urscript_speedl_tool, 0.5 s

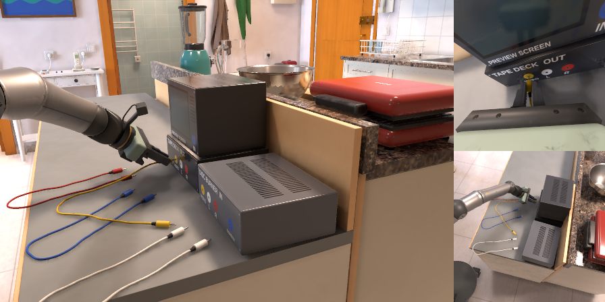R -173 325 936, 63 61 48, 41 27 -87, 11. Base. Camera 370, -1 31 95, 100 2 0

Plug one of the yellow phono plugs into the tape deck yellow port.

speedl(in_tool([0.022, 0.000, 0.026, 0.00, 0.00, 0.00]), a=5)
rq_move(255)
set_base([0.000, 0.000, 0.000])
